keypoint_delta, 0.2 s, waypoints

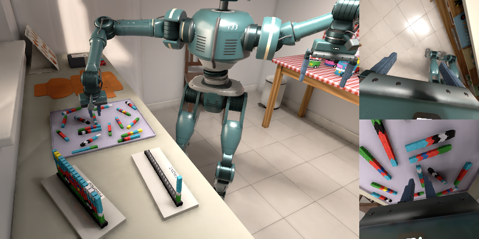R -370 567 974, -13 94 30, -91 1 -42, 24. L 472 266 729, 0 100 0, -95 0 30, 110. Base. Camera 628, 2 51 86, 100 -4 0

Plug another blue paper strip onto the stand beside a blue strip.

R493513510499501501499500500 L500500500 B500500500
